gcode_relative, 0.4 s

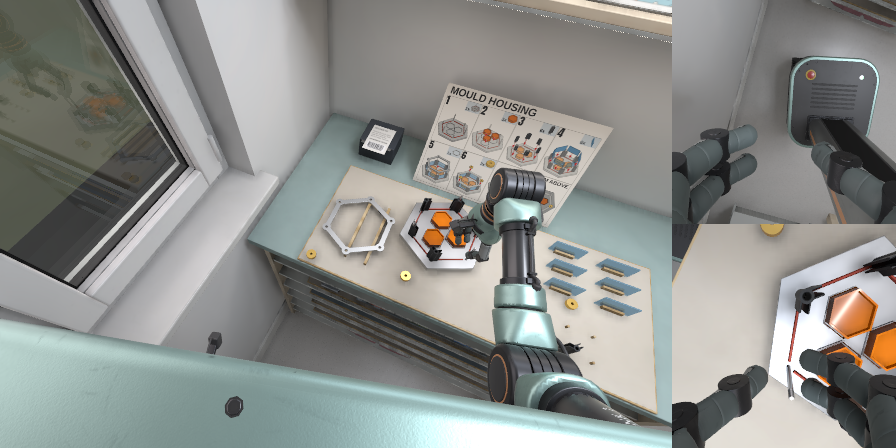R 516 -249 134, 2 2 -100, 94 34 2, 23, tips 0 -20 146, 12 19 147, -12 20 147. L 131 241 106, 0 0 -100, 0 -100 0, 38, tips 0 28 146, 12 -27 147, -12 -27 147. Base. Camera 119 10 826, 51 8 -86, 15 -99 0

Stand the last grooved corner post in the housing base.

T1 G91 G1 X-33.6 Y-49.0 Z-0.5 A-0.5 B0.4 C-33.4 S22.9
